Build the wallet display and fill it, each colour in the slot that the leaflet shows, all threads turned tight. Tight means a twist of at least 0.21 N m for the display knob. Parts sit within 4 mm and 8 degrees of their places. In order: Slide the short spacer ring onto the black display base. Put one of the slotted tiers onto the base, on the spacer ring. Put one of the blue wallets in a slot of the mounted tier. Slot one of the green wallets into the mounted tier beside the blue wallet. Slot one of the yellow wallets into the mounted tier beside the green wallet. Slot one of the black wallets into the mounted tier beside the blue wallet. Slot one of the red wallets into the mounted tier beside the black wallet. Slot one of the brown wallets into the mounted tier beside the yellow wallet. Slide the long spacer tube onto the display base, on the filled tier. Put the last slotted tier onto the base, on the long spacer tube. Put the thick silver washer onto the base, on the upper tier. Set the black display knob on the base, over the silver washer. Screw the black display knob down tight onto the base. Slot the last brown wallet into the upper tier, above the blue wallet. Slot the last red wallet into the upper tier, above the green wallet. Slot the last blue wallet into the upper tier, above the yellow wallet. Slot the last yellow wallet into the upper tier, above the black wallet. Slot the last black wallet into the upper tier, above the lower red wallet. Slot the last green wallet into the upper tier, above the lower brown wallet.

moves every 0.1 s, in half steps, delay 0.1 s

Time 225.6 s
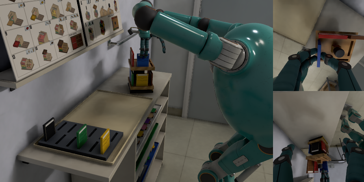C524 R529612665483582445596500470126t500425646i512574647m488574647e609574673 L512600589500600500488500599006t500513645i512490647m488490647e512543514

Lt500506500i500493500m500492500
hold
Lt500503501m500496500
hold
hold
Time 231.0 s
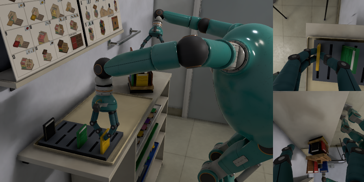C524 R529612665483582445596500470126t500425646i512574647m488574647e609574673 L478634450501598481404507528003t500510645i512490646m488490646e542553435

L500474506
L500466516502504500500
L501468548504510494500
L504476582508514490500
L510480608512518486500
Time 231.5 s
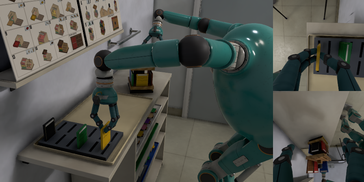C524 R529611665483582445596500470126t500425646i512574647m488574647e609574673 L479628455502598482405508532003t500510645i512490646m488490646e542552435

L516478618512520484500
L519474622512522484500
L522470620514524484500
L524466619512524484500e457490547
L526460617512524484500e455486555
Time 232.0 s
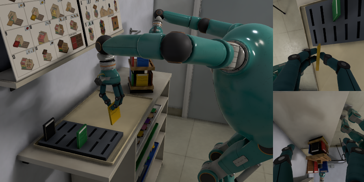C524 R529612665483582445596500470126t500425646i512574647m488574647e609574673 L483621487513599492415515551003t500510645i512490646m488490646e531552444

L524452615510524486500e459484557
L522448610510524488500
L520442610510524490500
L520440608510524492500
L516436606508524496500
